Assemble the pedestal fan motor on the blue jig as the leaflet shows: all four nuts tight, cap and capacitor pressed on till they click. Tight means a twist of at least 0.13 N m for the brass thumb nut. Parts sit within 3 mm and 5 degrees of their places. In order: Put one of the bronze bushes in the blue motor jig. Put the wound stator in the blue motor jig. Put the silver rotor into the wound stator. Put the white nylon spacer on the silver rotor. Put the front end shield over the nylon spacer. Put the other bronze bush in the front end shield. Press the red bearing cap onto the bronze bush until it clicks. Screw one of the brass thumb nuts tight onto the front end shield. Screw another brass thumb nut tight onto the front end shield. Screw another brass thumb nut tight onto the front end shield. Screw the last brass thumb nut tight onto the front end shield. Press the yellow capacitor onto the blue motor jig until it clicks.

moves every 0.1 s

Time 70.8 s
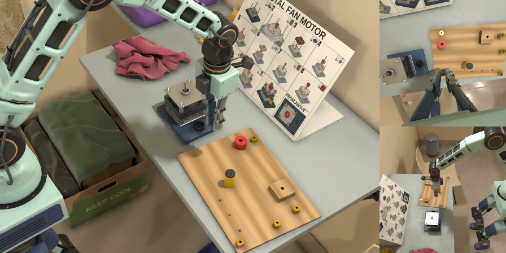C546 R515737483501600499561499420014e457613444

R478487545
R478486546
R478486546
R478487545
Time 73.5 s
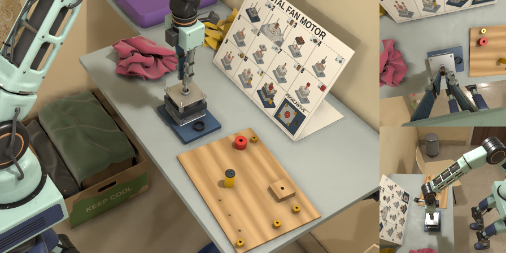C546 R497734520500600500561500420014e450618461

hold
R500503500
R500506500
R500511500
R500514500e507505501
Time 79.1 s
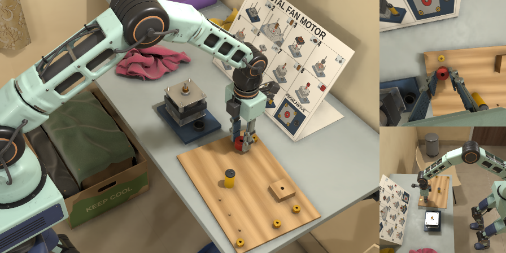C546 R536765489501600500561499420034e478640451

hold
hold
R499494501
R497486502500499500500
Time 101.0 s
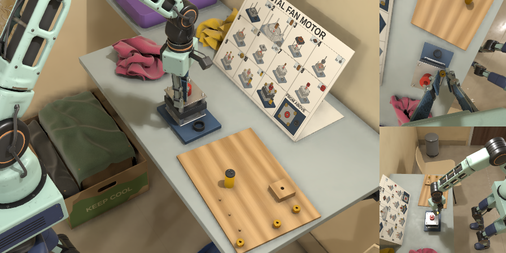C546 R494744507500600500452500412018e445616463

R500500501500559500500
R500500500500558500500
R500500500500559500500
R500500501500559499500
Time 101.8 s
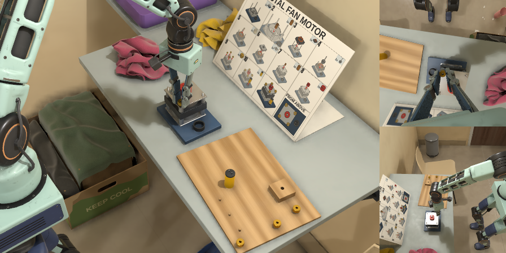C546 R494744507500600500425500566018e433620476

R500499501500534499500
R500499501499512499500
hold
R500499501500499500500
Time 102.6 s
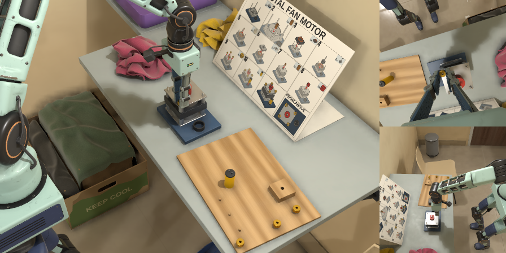C546 R494744507500600499448501586020e430622479

hold
hold
R500501499500497500500
R500501500500480500500
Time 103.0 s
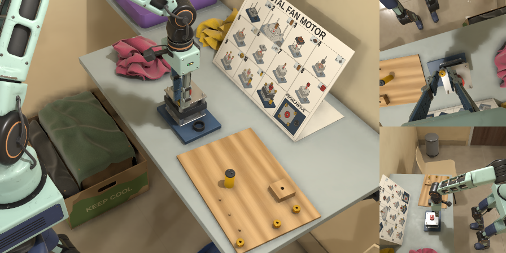C546 R494744507501600499446501584028e430622479

R499500500500460500500
R500499499500449500500
R500500499500444500500
R500500500500441501500
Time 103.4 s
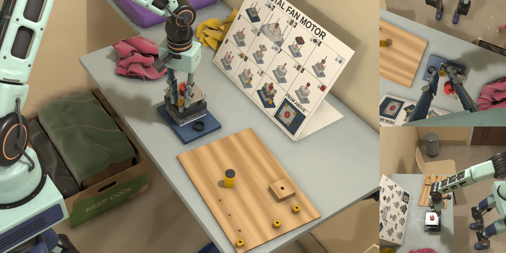C546 R494744507501600499404501529028e434619474

R499500500500441501500
R500500500500441500500
R500500499500441500500
R500500499500441501500
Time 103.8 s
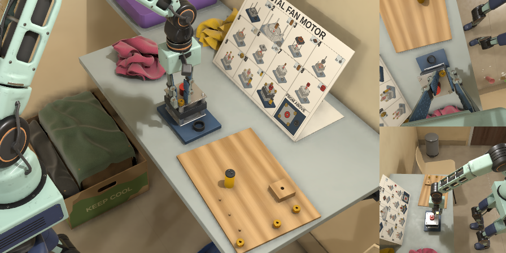C546 R494744507501600499418500443028e440617468

R501500500500442501500
R501500500500441500500
R500500500500441500500
R499500499500442501500
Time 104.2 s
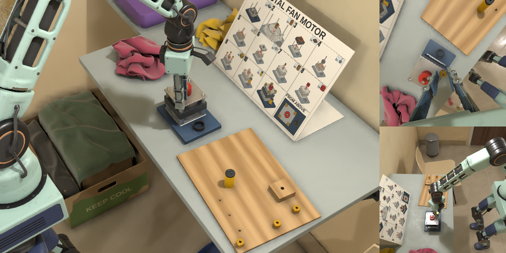C546 R494744507501600499493500400028e446616462

R500500499500442501500
R501500500500442500500
R500500500500441500500
R500500500500441500500
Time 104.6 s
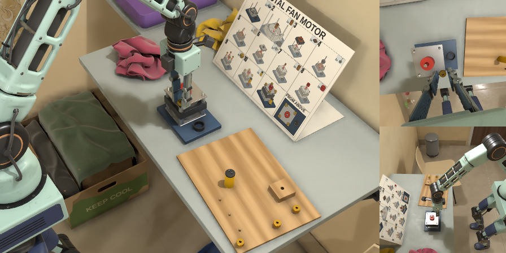C546 R494744507501600500573499432028e452616457

R500500500500441501500
R500500500500441501500
R500500500500442500500
R500500500500442500500
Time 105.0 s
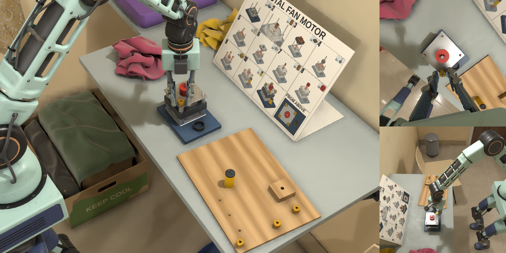C546 R494744507501600500599499514028e458617451

R500500500500441500500
R501500500500441500500
R500501500500442500500
R500500501500441500500
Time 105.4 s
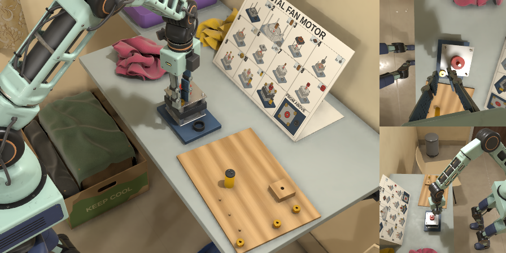C546 R494744508501600500551499586028e464619445

R500500500500441500500
R500500500500441500500
R500501500499441500500
R500501500500445500500
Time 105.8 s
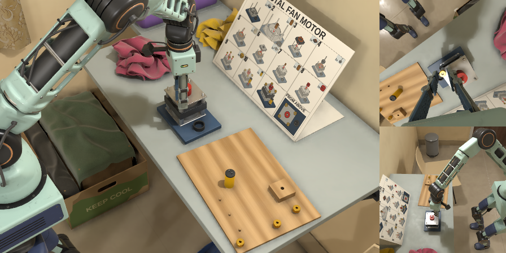C546 R494744508501600500465500594028e470623440

R500500500500450501500
R500500500500464501500
R499500500500479500472
R499500501500490500500
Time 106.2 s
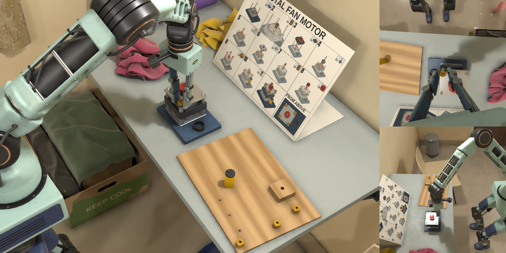C546 R494744508501600500421500561025e474626436

R500500500
hold
hold
hold
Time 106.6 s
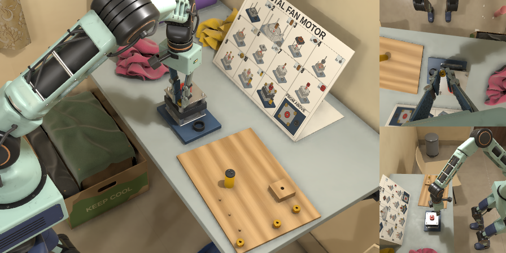C546 R494744508501600500419500559018e474626436

R500500501500504500500
R500500501500524500500
R500500500500547500500
R500500500500557499500e488490511
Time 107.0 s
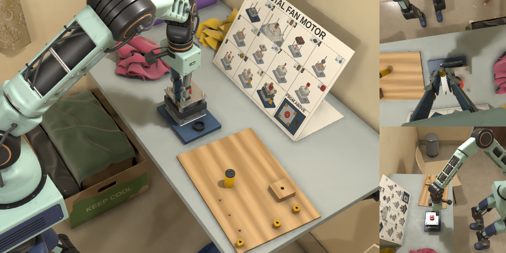C546 R494744508500600500445500584018e472624438

R500500500500558499500
R500500500500559500500
R500500500500559500500
R500500500500558499500
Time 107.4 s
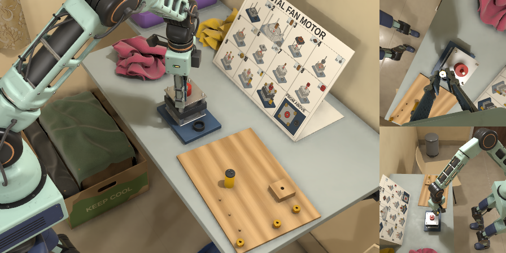C546 R494744507500600500531500595018e466620443

R500500500500559499500
R500500500500559500500
R500500500500558500500
R500500500499558500500
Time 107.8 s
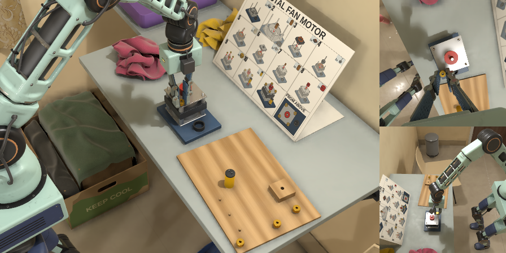C546 R494744507500600500594500535018e460617449

R500500500499558500500
R500500500500559499500
R500500500500559499500
R500500500500559500500
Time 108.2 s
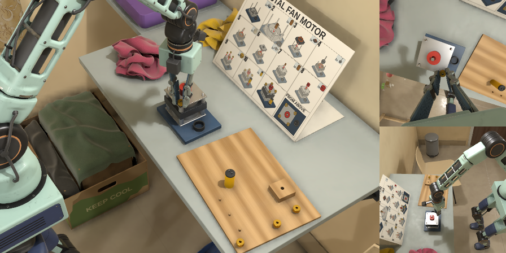C546 R494744507500600500586500450018e454616455

R500500500500559500500
R500500500500558500500
R500500500500559500500
R500500500500559500500
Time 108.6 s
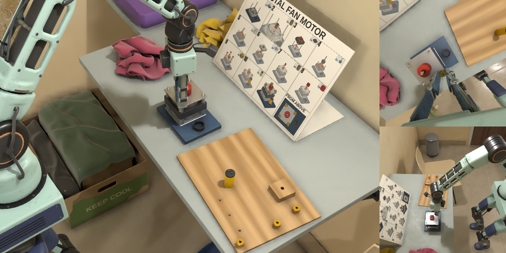C546 R494744507500600500515500401018e448616461

R500500500500559500500
R500500501499558500500
R500500501499559499500
R500500501500559499500
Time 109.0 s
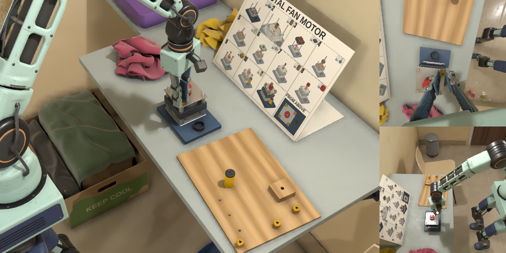C546 R494744507500600499432500427018e442617467

R500500501500558499500
R500500501500559500500
R500500501500558500500
R500500501500559499500
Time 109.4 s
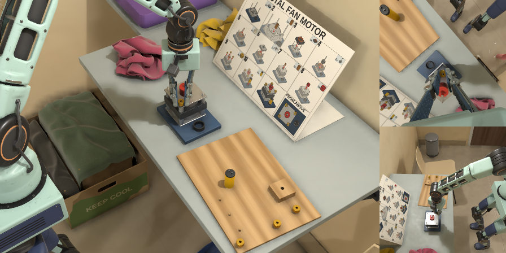C546 R494744507500600500400500506018e436619473

R500500501500559499500
R500500501500559499500
R500500501500555500500
R500500501500533500500
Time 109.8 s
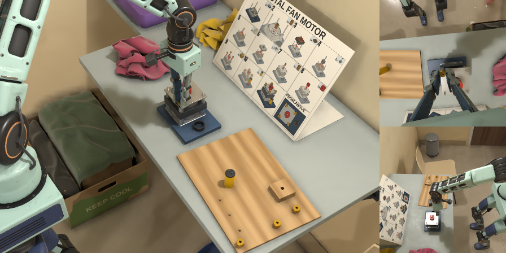C546 R494745507500600500441500581018e430622479

R500500501500511500500e494504506
hold
hold
R500500501500499500510
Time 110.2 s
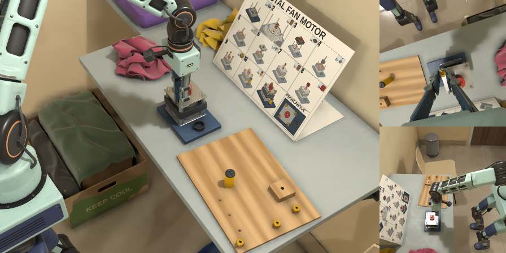C546 R494745507500600500450500586018e429623481

hold
hold
hold
R500500499500497500500
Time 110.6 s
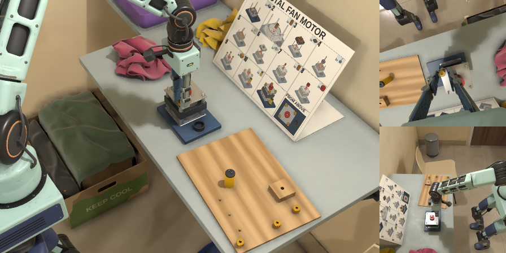C546 R494744507500600500449500586028e429623481

R500500500500483500500
R500500500500466500500
R500500500500452500500
R500500500500444500500
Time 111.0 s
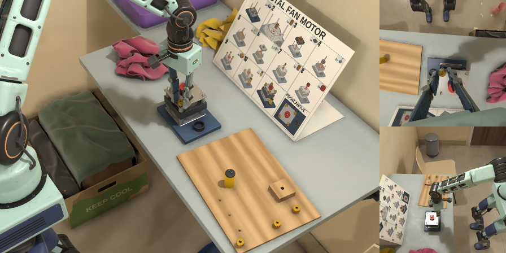C546 R494745507500600499416500554028e432621477

R499500499500442500500
R500500500500442500500
R500500500500442500500
R500500500500441500500
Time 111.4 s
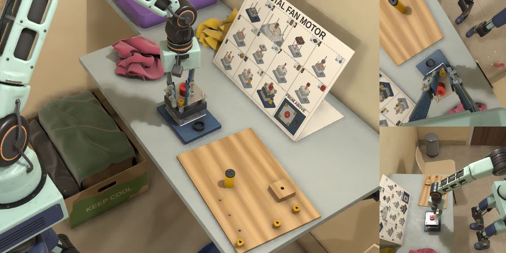C546 R494745507501600499405500469028e437618471

R500499499500441500500
R500500499500441500500
R500500500500441501500
R500500500500442501500
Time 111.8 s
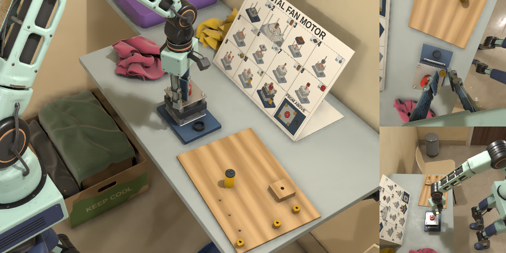C546 R494744507501600500465500406028e443616465

R500500500500442500500
R500500499500441500500
R500500499500442500500
R501500500500441500500
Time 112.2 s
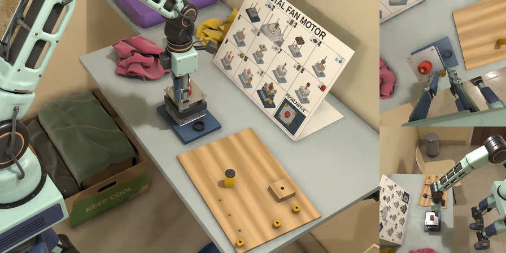C546 R494744507501600500551499414028e449616459

R500500500500441501500
R500500500499441501500
R500501500500442500500
R500501501500442500500
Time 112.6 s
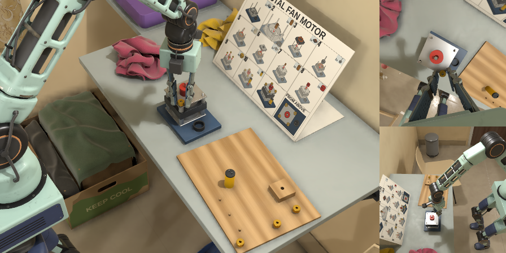C546 R494744507501600500599499486028e455616454

R500500500500442500500
R501500500500442500500
R500500500500441500500
R500500500500441500500
